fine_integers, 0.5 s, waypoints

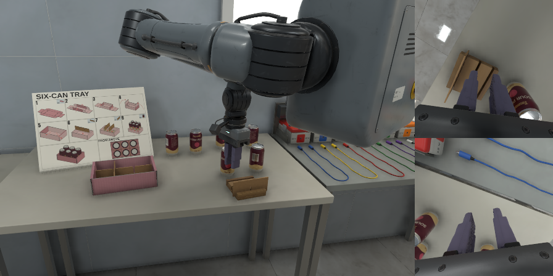R 339 -343 149, 0 0 -100, -100 -2 0, 32. L 316 42 107, 0 2 -100, 99 -11 0, 23. Base. Camera -254 642 511, 70 -61 -36, -65 -76 2
33914,-34263,14868,-22405,21963,-29,3213,31637,4241,10656,-23329,-20912,-221,2290,0,0,0

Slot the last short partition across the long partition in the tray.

33885,-34240,14868,-22397,21956,-26,3213,24701,-1427,11111,-26033,-17562,19,2290,4,-4,-1
